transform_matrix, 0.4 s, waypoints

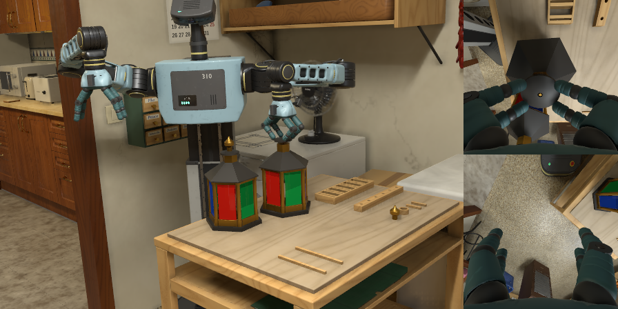R 524 -218 374, 0 0 -100, 0 100 0, 112, tips 19 -66 131, 19 66 131, -19 66 131, -19 -66 131. L 341 305 240, -1 0 -100, 65 76 -1, 34, tips 19 24 110, 19 -26 111, -19 -26 111, -19 25 110. Base. Camera 2026 359 616, -96 -13 -24, -12 99 -6
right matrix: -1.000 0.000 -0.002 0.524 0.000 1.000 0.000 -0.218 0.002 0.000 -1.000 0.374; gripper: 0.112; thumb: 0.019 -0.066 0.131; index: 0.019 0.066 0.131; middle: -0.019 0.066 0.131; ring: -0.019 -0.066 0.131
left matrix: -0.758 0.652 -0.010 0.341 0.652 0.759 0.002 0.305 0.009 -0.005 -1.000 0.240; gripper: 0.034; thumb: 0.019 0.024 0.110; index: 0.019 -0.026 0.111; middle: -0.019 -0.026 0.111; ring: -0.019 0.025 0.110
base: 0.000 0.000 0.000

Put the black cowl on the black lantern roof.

right matrix: -1.000 0.000 -0.001 0.524 0.000 1.000 -0.001 -0.218 0.001 -0.001 -1.000 0.374
left matrix: -0.758 0.652 -0.010 0.340 0.652 0.759 0.002 0.304 0.009 -0.005 -1.000 0.231; gripper: 0.020; thumb: 0.019 0.020 0.107; index: 0.019 -0.018 0.108; middle: -0.019 -0.018 0.108; ring: -0.019 0.018 0.107
